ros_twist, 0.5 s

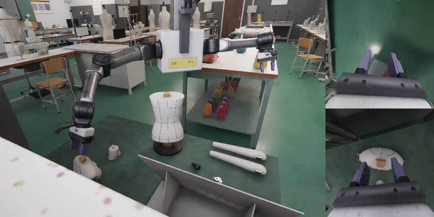R 632 -638 138, 29 -28 -91, -69 -73 0, 55. L 403 421 334, 25 13 -96, -44 -86 -24, 43. Base. Camera 1317 -409 647, -87 18 -46, 22 98 -3

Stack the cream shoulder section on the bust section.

right_twist: {linear: {x: 0.011, y: -0.014, z: -0.076}, angular: {x: 0.00, y: -0.01, z: -0.03}}
right_gripper: {position: 0.055}
left_twist: {linear: {x: 0.000, y: 0.000, z: 0.000}, angular: {x: 0.00, y: 0.00, z: 0.00}}
left_gripper: {position: 0.043}
cmd_vel: {linear: {x: 0.000, y: 0.000}, angular: {z: 0.000}}
